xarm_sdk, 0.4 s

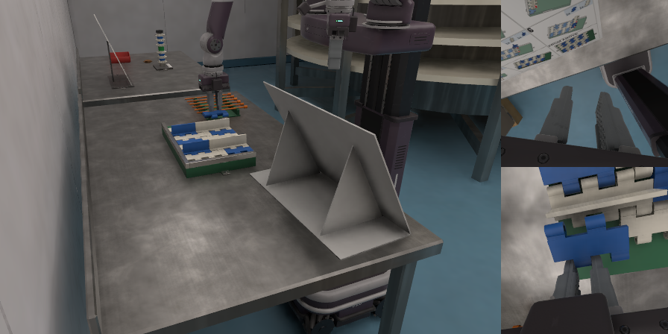R 472 -144 90, -1 0 -100, 100 0 -1, 18. L 269 258 311, -1 -1 -100, -49 -87 1, 30. Base. Camera 857 1133 520, -34 -83 -44, -93 38 0
right.set_servo_cartesian([472.0, -144.5, 90.3, -179.2, -0.1, 90.1])
right.set_gripper_position(159)
left.set_servo_cartesian([268.9, 258.5, 311.3, 179.3, -0.1, -29.6])
left.set_gripper_position(269)
base.move(0.0, 0.0, 0.0)

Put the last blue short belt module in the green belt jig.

right.set_servo_cartesian([472.5, -170.2, 47.8, -179.4, 0.0, 90.1])
right.set_gripper_position(0)
left.set_servo_cartesian([269.1, 257.2, 311.5, 179.3, 0.0, -29.6])
base.move(0.1, -0.1, 0.0)
